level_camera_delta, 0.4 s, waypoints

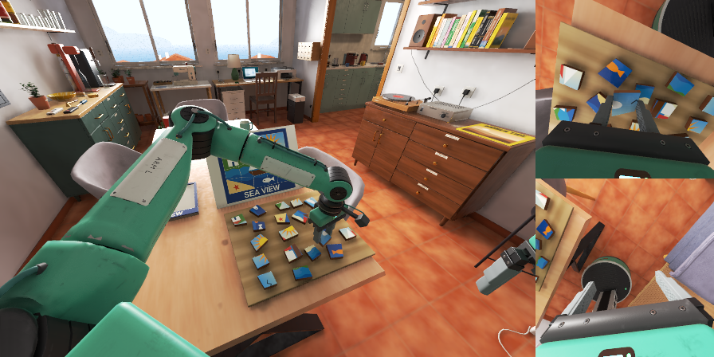R 413 327 130, 0 100 0, 91 0 -41, 110. L 176 506 397, 0 100 1, -85 1 -53, 43. Base. Camera 579, 0 58 81, 100 0 0

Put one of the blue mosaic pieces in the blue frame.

R500500500500500500500 L375500519500446500488 B500500500
